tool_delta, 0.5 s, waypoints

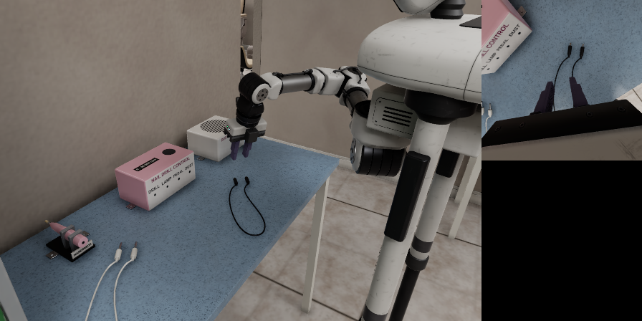R -1 494 942, -17 96 20, 86 5 50, 30. Base. Camera 648, 0 48 88, 100 0 0

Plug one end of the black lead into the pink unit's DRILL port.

R541526594485506535500 B500500500
